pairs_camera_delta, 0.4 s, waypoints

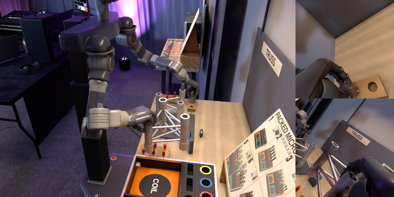R 1 108 960, 43 60 67, 71 -69 16, 30, tips 15 21 124, 23 68 125, 5 65 125, -10 43 56, -22 42 51. L 298 -13 1611, 2 87 49, -100 5 -5, 14, tips 15 -30 124, 24 -58 126, 6 -60 125, -10 -40 61, -21 -40 55. Base. Camera 861, -2 -87 -49

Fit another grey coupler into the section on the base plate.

R: position x=-1 y=-2 z=-1 rotation rx=+0.5 ry=+0.4 rz=-0.7 grip=-15 thumb thumb_x=+3 thumb_y=+31 thumb_z=-10 index index_x=-1 index_y=-12 index_z=-3 middle middle_x=+0 middle_y=-12 middle_z=-6 ring ring_x=+0 ring_y=+0 ring_z=+0 little little_x=+0 little_y=+0 little_z=+0 | L: position x=-14 y=-41 z=-31 rotation rx=+0.2 ry=+4.9 rz=+2.8 grip=-14 thumb thumb_x=+2 thumb_y=-15 thumb_z=-4 index index_x=-2 index_y=+9 index_z=-3 middle middle_x=+0 middle_y=+7 middle_z=-3 ring ring_x=+0 ring_y=-1 ring_z=-4 little little_x=+0 little_y=+0 little_z=-2 | base forward=+0 left=+0 turn_left=+0.0
